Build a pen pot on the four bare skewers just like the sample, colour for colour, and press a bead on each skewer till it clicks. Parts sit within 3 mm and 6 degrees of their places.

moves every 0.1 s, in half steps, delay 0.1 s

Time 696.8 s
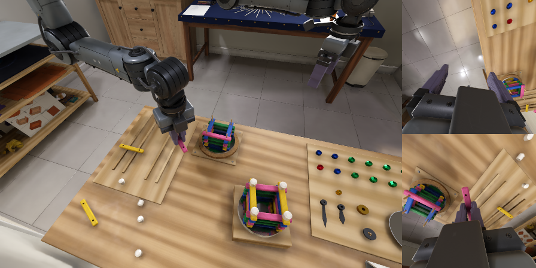C550 R479609339497600503415499447013e403555384 L589587378500600500429500430094e523540440

R588492566499448496500
R588494566499448496500
R583502565499450498500
R578510560499454496500
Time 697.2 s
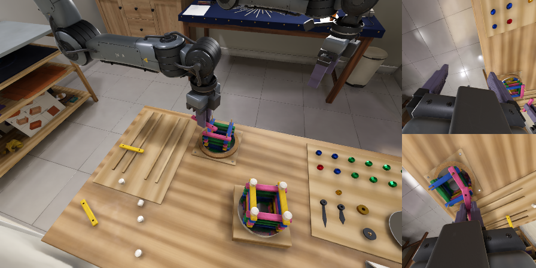C550 R498607354498600500443499418013e413554382 L589587378500600500429500430094e523540440

R557516543499466496500
R532518527501480498500
R513512511502492499500
hold
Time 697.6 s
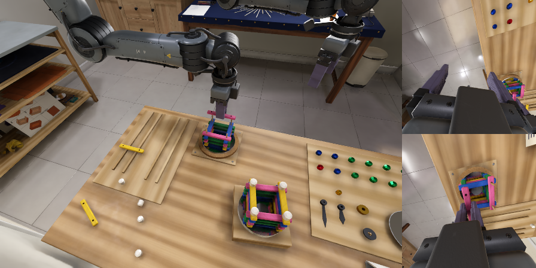C550 R511610364500600500467500406013e423552381 L589587378500600500429500430094e523540440

hold
hold
R500504500
R500508500
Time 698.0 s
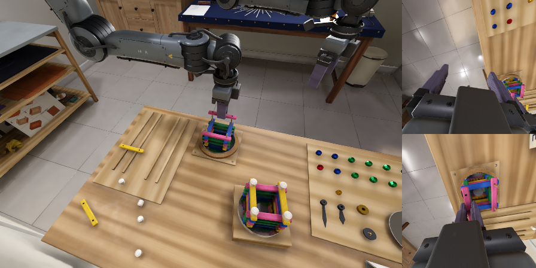C550 R512610364500600500468500405013e423551382 L589587378500600500429500430094e523540440

R500514500
R500520500
R500522500
R500522500
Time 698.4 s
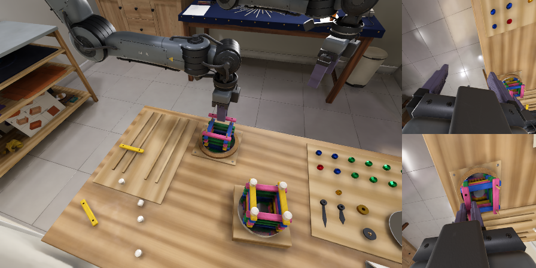C550 R512614364499600500468500405013e424551381 L589587378500600500429500430094e523540440

R500522500
R499520498
R499512498
hold
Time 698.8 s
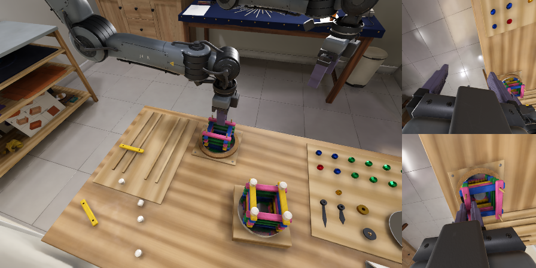C550 R512619364499600500468500405013e424551381 L589587378500600500429500430094e523540440

hold
R500500500500500500510
hold
hold
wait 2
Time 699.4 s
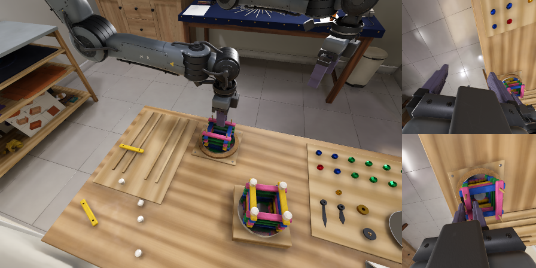C550 R512619364500600500468500405023e424551381 L589587378500600500429500430094e523540440

hold
R500490500
R500472500
R491458498
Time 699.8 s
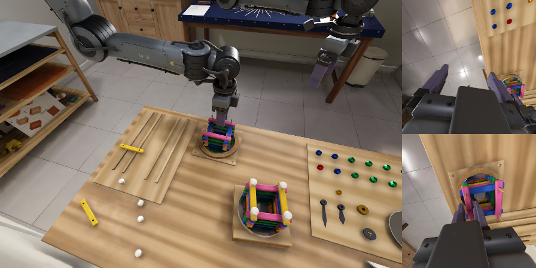C550 R512617364500600500468500405023e424551381 L589587378500600500429500430094e523540440

R476454496
R448462491
R413476484
R387490478500498500500
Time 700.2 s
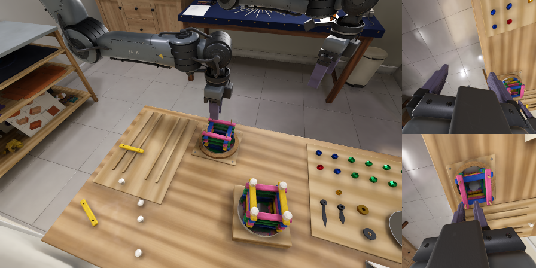C550 R504608363500600500468500405023e418553383 L589586378500600500429500430094e523540440

R380498478
R380504478
R380508478
R380514478
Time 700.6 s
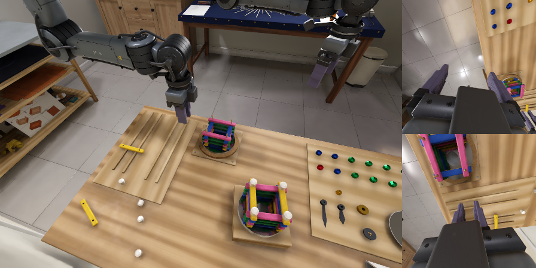C550 R477607358501600500469500405023e396555390 L589586378500600500429500430094e523540440

R382520477
R384526477
R387532478
R393544479498498501500
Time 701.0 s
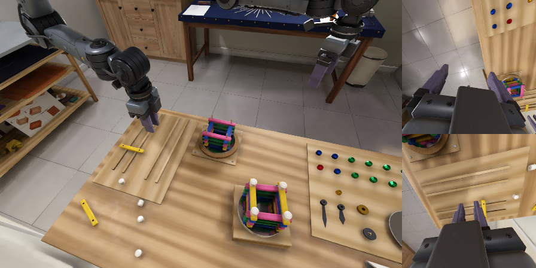C550 R451612353500600500469501405023e379551403 L589587378500600500429500430094e523540440

R402554480
R424554485
R454546491e485494500
R480530495
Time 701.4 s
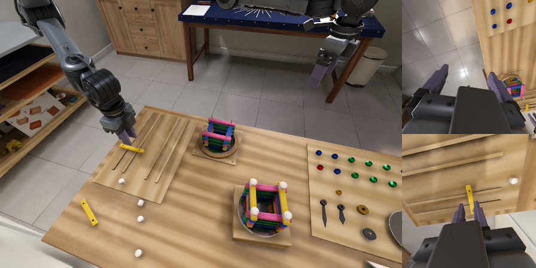C550 R432624349500600500469500405023e373546413 L588587378500600500429500430094e523540440

R493512496
hold
hold
hold
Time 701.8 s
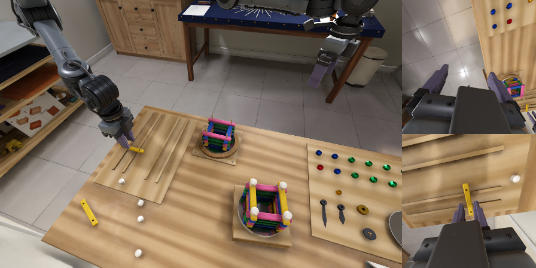C550 R430626349500600500469500405023e371546412 L589587378500600500429500430094e523540440

R500516500
R500532500
R500536500
R500534500
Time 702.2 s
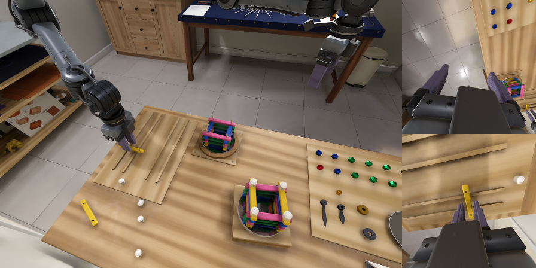C550 R430631348500600500469500405023e370546410 L589587378500600500429500430094e523540440

R500520500
hold
hold
R499500502500500500487
hold
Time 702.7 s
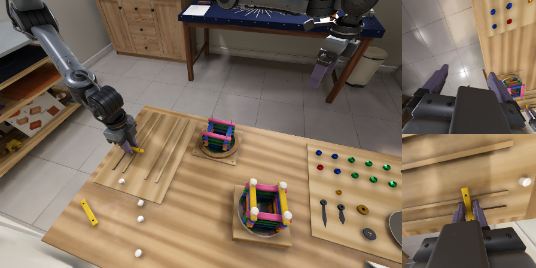C550 R430634348500600499469500405023e370547407 L589587378500600500429500430094e523540440

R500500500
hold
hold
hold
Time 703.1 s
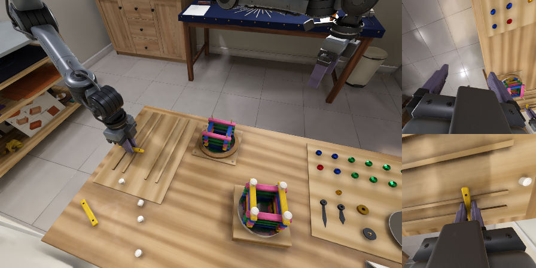C550 R430634349500600499469500405013e370547407 L589587378500600500429500430094e523540440

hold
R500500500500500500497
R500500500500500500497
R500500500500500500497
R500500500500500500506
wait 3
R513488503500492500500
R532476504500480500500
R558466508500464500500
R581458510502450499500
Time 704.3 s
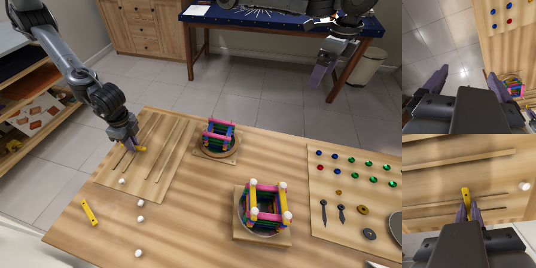C550 R433632349500600499476499403013e370547406 L588587378500600500429500430094e523540440

R592456513502444501500
R597458514500440500500
R597462514500440500500
R597464514500440500500
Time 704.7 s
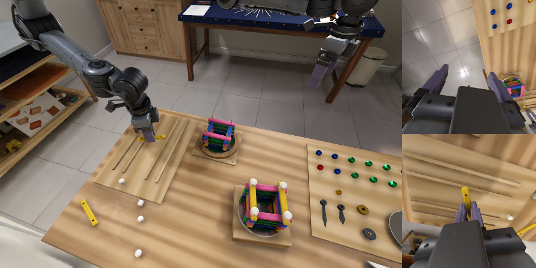C550 R453622352500600500518500402013e378551397 L589586378500600500429500430094e523540440

R599466515502440499500
R597468514502440499500
R597468514500440500500
R597470514500440500500
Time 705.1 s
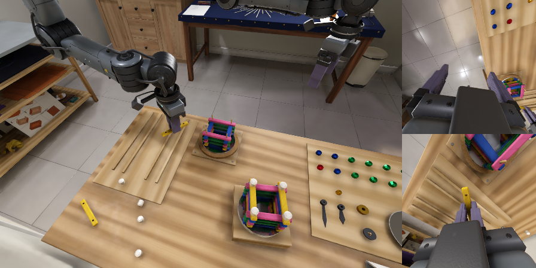C550 R474615355500600500561500421013e395555392 L589587378500600500429500430094e523540440

R597476514500440500500
R591482515500444500500
R567494509502458499500
R541504506502474499500
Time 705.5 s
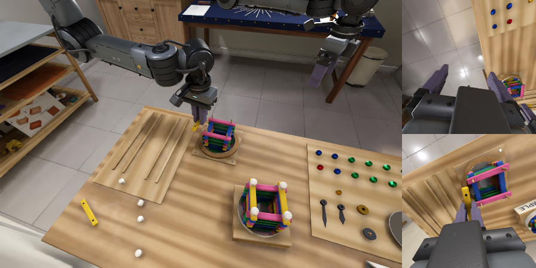C550 R496609358499600500590500456013e414554385 L589587378500600500429500430094e523540440

R518506504499488498500
R504502501499496498500
hold
hold
